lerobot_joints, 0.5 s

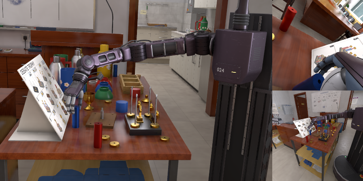R joints 74 51 -82 44 109 -49 -39, 617 -398 838, 0 0 -100, 93 37 0, 44, tips 13 11 105, 20 68 105, 5 68 105, -8 34 56, -18 32 50. Torso joints 607. Base. Camera 1400 667 1245, -71 -66 -23, -69 72 5
{"j1.pos": 74.5, "j2.pos": 50.9, "j3.pos": -81.9, "j4.pos": 44.0, "j5.pos": 108.9, "j6.pos": -49.3, "j7.pos": -39.5, "grip.pos": 54, "thumb_x.pos": 12.5, "thumb_y.pos": 11.3, "thumb_z.pos": 104.6, "index_x.pos": 19.7, "index_y.pos": 67.7, "index_z.pos": 105.3, "middle_x.pos": 5.2, "middle_y.pos": 67.8, "middle_z.pos": 105.2, "ring_x.pos": -8.5, "ring_y.pos": 33.8, "ring_z.pos": 55.5, "little_x.pos": -18.1, "little_y.pos": 32.3, "little_z.pos": 49.7, "t1.pos": 606.7, "forward.pos": 0.0, "left.pos": 0.0, "turn_left.pos": 0.0}

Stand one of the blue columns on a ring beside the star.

{"j1.pos": 74.5, "j2.pos": 50.9, "j3.pos": -82.0, "j4.pos": 44.0, "j5.pos": 108.9, "j6.pos": -49.3, "j7.pos": -39.5, "grip.pos": 34, "thumb_x.pos": 12.6, "thumb_y.pos": 19.1, "thumb_z.pos": 104.6, "index_x.pos": 19.7, "index_y.pos": 58.5, "index_z.pos": 105.3, "middle_x.pos": 5.2, "middle_y.pos": 58.5, "middle_z.pos": 105.2, "ring_x.pos": -9.3, "ring_y.pos": 33.9, "ring_z.pos": 55.6, "little_x.pos": -17.8, "little_y.pos": 32.2, "little_z.pos": 49.6, "t1.pos": 606.7, "forward.pos": 0.0, "left.pos": -0.1, "turn_left.pos": 0.0}
